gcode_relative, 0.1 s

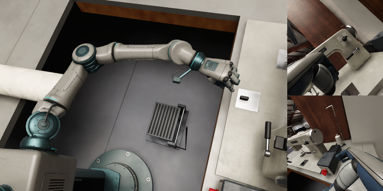R 535 -105 1107, 6 84 -54, 98 -16 -13, 93, tips 15 -10 122, 21 103 119, 4 105 123, -13 105 119, -28 101 98. L 675 381 1040, 58 -30 -75, -67 34 -66, 0, tips 22 -45 80, 18 -50 119, 6 -37 87, -9 -31 78, -20 -32 71. Camera 535 80 1794, -20 34 -92, 98 7 -19

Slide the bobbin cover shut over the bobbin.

T2 G91 G1 X-0.8 Y0.3 Z1.1
